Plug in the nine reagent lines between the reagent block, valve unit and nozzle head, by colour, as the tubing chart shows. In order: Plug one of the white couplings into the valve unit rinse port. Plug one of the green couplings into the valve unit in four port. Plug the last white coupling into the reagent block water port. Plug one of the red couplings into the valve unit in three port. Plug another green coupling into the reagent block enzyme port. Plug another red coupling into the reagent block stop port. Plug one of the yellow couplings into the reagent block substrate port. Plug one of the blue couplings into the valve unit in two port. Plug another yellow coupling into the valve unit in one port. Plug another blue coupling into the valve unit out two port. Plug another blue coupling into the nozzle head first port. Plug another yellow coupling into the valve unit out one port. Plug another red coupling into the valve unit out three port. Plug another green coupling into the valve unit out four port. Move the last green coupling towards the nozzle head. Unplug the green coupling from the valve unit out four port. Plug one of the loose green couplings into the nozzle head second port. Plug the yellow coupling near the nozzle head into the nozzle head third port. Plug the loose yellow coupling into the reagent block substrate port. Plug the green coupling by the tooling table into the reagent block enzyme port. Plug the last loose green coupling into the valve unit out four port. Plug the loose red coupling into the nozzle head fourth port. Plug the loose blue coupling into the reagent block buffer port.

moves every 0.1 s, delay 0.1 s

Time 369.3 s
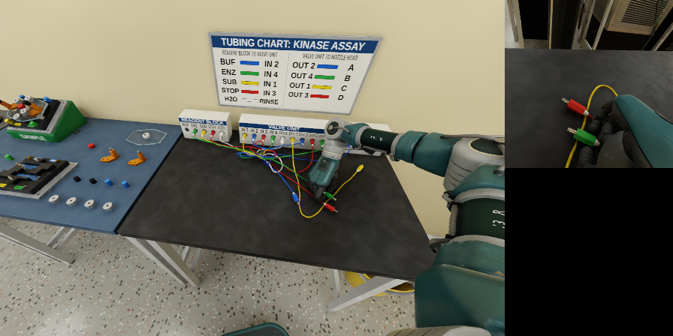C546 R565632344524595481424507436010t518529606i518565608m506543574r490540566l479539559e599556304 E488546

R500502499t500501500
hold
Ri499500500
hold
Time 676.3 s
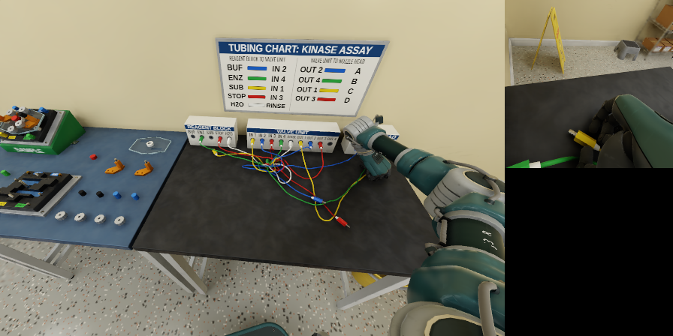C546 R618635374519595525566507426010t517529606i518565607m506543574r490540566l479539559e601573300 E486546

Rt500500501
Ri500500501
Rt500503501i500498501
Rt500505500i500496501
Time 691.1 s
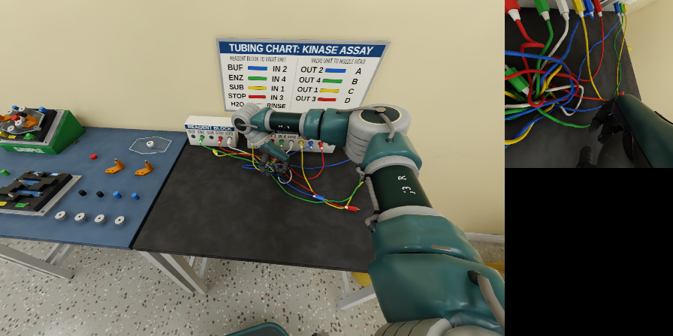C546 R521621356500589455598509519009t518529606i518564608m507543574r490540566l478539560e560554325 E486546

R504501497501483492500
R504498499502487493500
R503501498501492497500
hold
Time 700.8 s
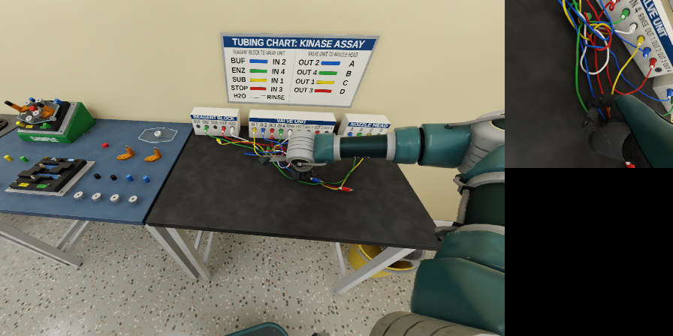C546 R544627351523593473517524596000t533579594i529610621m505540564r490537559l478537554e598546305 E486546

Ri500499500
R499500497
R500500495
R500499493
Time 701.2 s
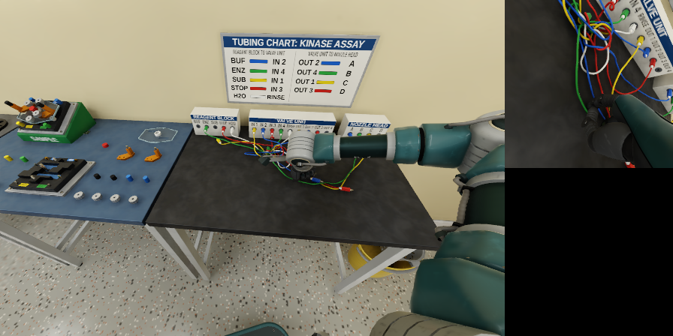C546 R544627351523593473517524596000t533579594i529610621m505540564r490537559l478537554e598546304 E486546

R500499492
R500499493
R500500493
R500500493
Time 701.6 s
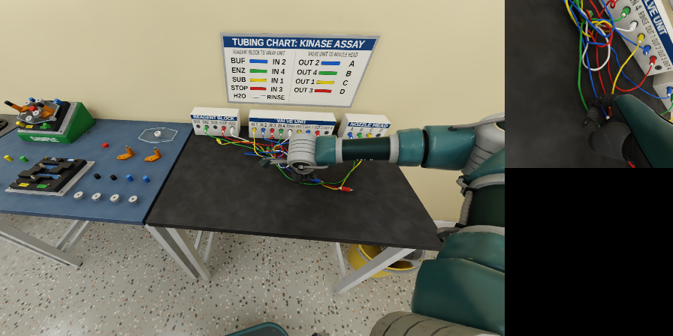C546 R544627348523593473517524596000t533579594i529610621m505540564r490537559l478537554e599546303 E486546

R500499493
R500499493
R500499493
R500500493
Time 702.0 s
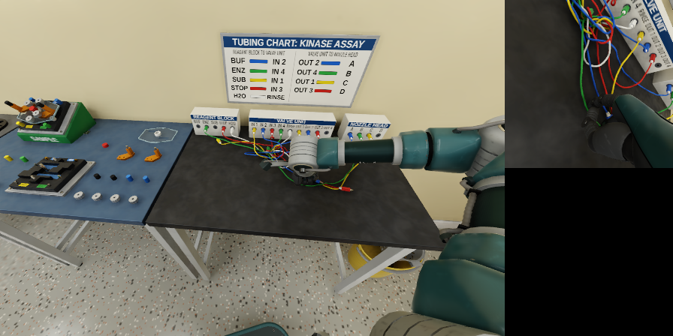C546 R545627346523593473517524596000t533579594i529610621m505540564r490537559l478537554e601546302 E486546

R500500493
R500500493
R500499493
R500499492
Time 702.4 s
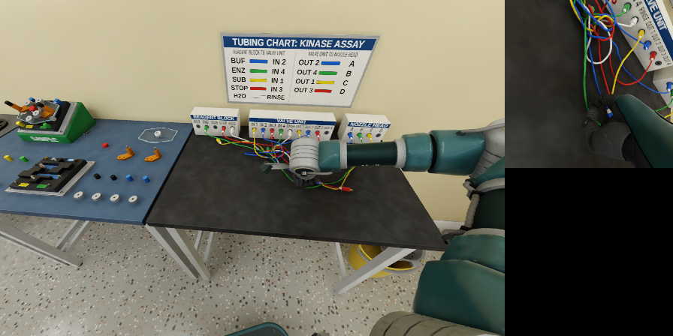C546 R545627343523593473517524596000t533579594i529611621m505540564r490537559l478537554e602547301 E486546

R500500492i500498501
R500500493
R500500493499500500500
R500500492i499496502
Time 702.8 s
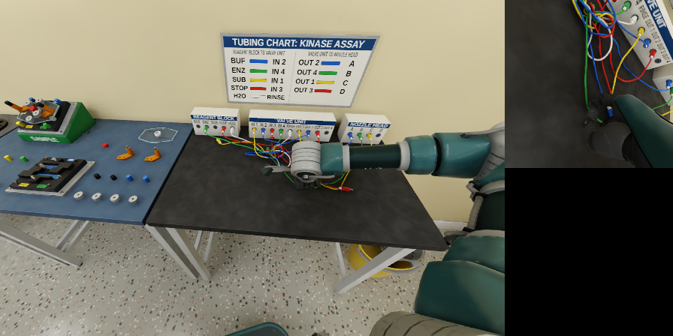C546 R545627341523593473517524596000t533579594i529612620m505540564r490537559l478537554e603547300 E486546

R500500492i499495502
R499500501500500500500
R499500503i499494502
Ri499495502
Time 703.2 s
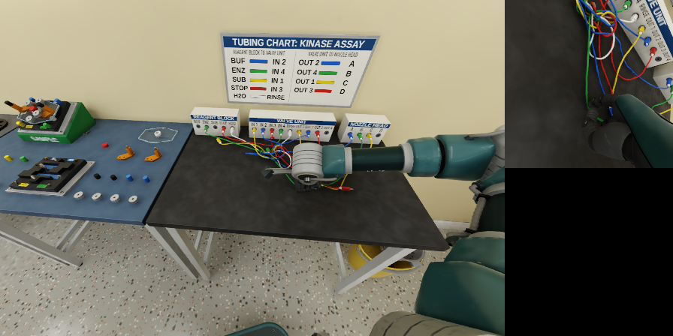C546 R545627340523593473517524596000t533578594i529610621m505540564r490537559l478537554e603547300 E486546

hold
hold
hold
R500500498
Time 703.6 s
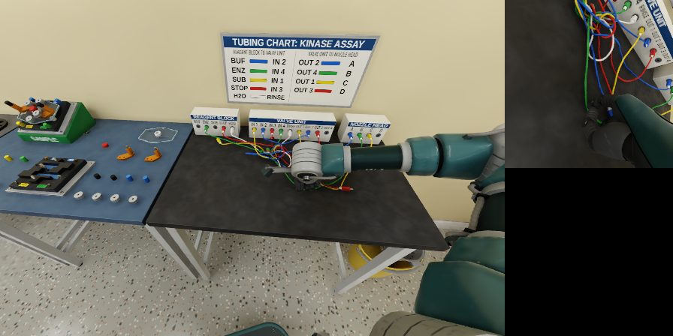C546 R545627340523593473517524596000t533578594i529609622m505540564r490537559l478537554e603547300 E486546

R501500496
R502500494
R503500493
R503500493i499496501
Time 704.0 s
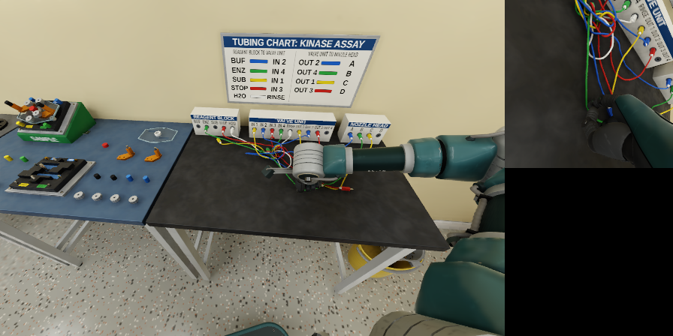C546 R546627339523594473517524596000t533578594i529610621m505540564r490537559l478537554e604547299 E486546

R503500493
R503500493
R502500493
R502501493
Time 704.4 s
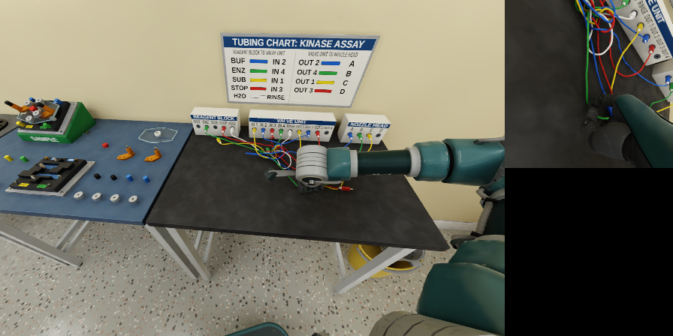C546 R547627337523594473517524596000t533578594i529610621m505540564r490537559l478537554e606548297 E486546

R502501493
R503500493
R504500492
R503500492i497492503
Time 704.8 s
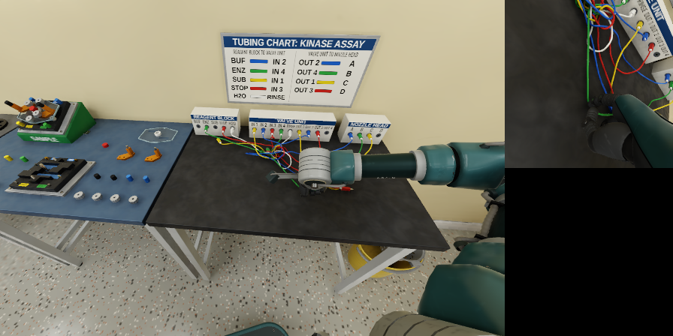C546 R549627334523593473517524596000t533578594i529609621m505540564r490537559l478537554e607548295 E486546

R502500494i499497501
R501499495i500502499
R502499495i501504499
R502499494
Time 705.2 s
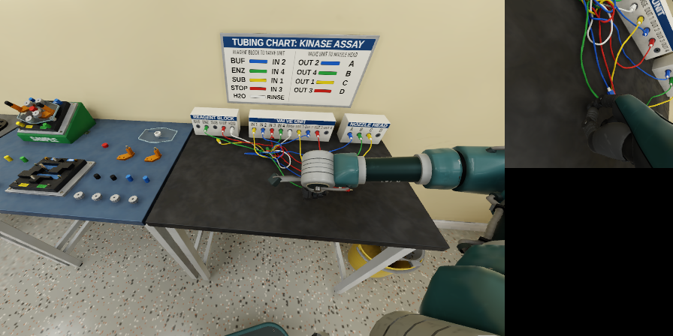C546 R550627332523593472517524596000t533578594i528608622m505540564r490537559l478537554e608549294 E486546

R502499494
R502499494
R502500494
R502500494
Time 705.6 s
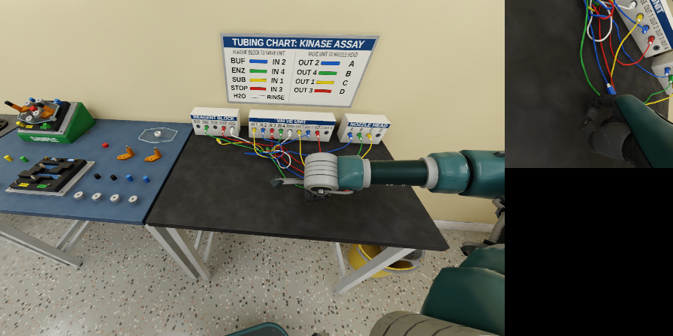C546 R551627330523593472517524596000t533578594i529610622m505540564r490537559l478537554e610550292 E486546

R502500493
R502499494
R502499494
R502499494e506507492
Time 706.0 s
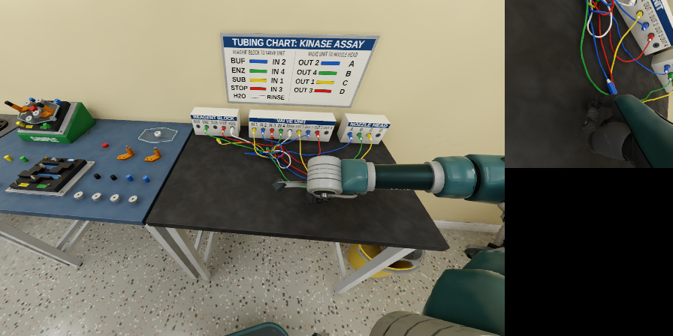C546 R552627328523593472517524596000t533578594i529610622m505540564r490537559l478537554e611550290 E486546

R502500495
hold
hold
hold
R499487499
